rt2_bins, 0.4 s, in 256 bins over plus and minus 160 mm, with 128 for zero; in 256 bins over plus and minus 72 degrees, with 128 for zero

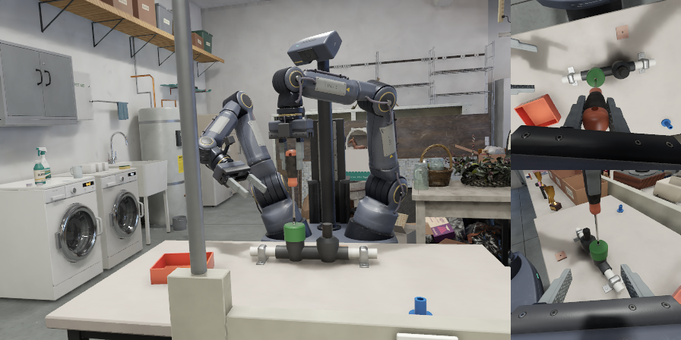R 353 -195 188, 37 76 -53, 90 -44 0, 77. L 421 -68 265, 0 0 -100, 29 96 0, 32. Base. Camera 1521 81 373, -97 -22 -10, -22 97 -5

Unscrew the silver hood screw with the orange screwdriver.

0 128 128 128 128 128 128 77 128 126 128 127 128 214 200 128 128 128
